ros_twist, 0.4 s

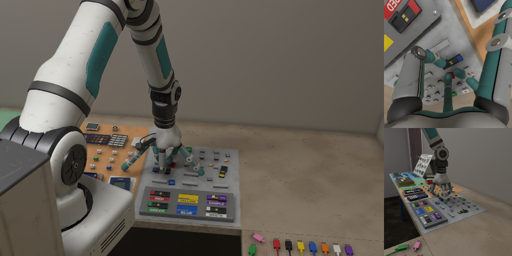R 567 54 30, 0 0 -100, 92 39 0, 24, tips 0 -20 133, 112 -36 130, 12 16 133, -11 16 133, -112 -36 130. Base. Camera -356 -451 822, 77 35 -53, 44 -90 4

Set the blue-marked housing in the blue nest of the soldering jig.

twist: {linear: {x: 0.010, y: 0.028, z: -0.028}, angular: {x: 0.00, y: 0.00, z: -0.09}}
gripper: {position: 0.024}
thumb: {thumb_x: 0.000, thumb_y: 0.000, thumb_z: 0.000}
index: {index_x: 0.000, index_y: 0.000, index_z: 0.000}
middle: {middle_x: 0.000, middle_y: 0.000, middle_z: 0.000}
ring: {ring_x: 0.000, ring_y: 0.000, ring_z: 0.000}
little: {little_x: 0.000, little_y: 0.000, little_z: 0.000}
cmd_vel: {linear: {x: 0.000, y: 0.000}, angular: {z: 0.000}}
